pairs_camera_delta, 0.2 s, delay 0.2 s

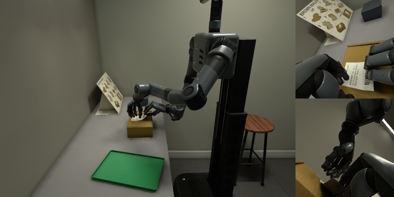R -12 99 1248, -81 49 33, -59 -74 -34, 0, tips 17 36 123, 24 49 124, 6 48 125, -13 48 120. L -67 110 1210, 13 95 29, 66 13 -74, 32, tips 17 -23 124, 26 -71 124, 6 -71 125, -15 -71 121. Base. Camera 1462, -2 -94 -35

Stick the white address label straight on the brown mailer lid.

R: position x=+4 y=+9 z=+3 rotation rx=+0.0 ry=+0.1 rz=-0.1 thumb thumb_x=+1 thumb_y=+10 thumb_z=-3 index index_x=+0 index_y=-5 index_z=-2 middle middle_x=+0 middle_y=-4 middle_z=-2 ring ring_x=+0 ring_y=-1 ring_z=+0 | L: position x=+6 y=+6 z=+31 rotation rx=+0.1 ry=-0.1 rz=+0.1 grip=-1 thumb thumb_x=+0 thumb_y=+0 thumb_z=+0 index index_x=+0 index_y=+0 index_z=+0 middle middle_x=+0 middle_y=+0 middle_z=+0 ring ring_x=+0 ring_y=+0 ring_z=+0 | base forward=+0 left=+0 turn_left=+0.0
